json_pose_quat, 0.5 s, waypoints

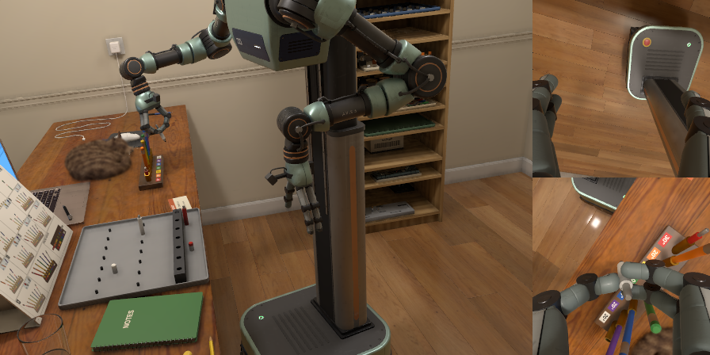R 330 -419 910, -21 24 -95, 89 45 -9, 0, tips 0 -9 128, 12 8 130, -12 7 130. L 130 260 841, 0 0 -100, 0 -100 0, 126, tips 0 75 145, 12 -74 147, -12 -74 147. Base. Camera 580 1265 1429, -32 -86 -40, -92 38 -9
{"right": {"position": [0.330, -0.419, 0.910], "rotation": [0.156, -0.523, -0.837, -0.046], "gripper": 0.000, "thumb": [0.000, -0.009, 0.128], "index": [0.012, 0.008, 0.130], "middle": [-0.012, 0.007, 0.130]}, "left": {"position": [0.130, 0.260, 0.841], "rotation": [0.001, 1.000, 0.000, 0.000], "gripper": 0.126, "thumb": [0.000, 0.075, 0.145], "index": [0.012, -0.074, 0.147], "middle": [-0.012, -0.074, 0.147]}, "base": [0.000, 0.000, 0.000]}

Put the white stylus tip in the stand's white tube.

{"right": {"position": [0.343, -0.569, 0.943], "rotation": [0.205, -0.699, -0.682, -0.070], "thumb": [0.000, -0.006, 0.126], "index": [0.012, 0.006, 0.129], "middle": [-0.012, 0.004, 0.129]}, "left": {"position": [0.130, 0.259, 0.841]}}
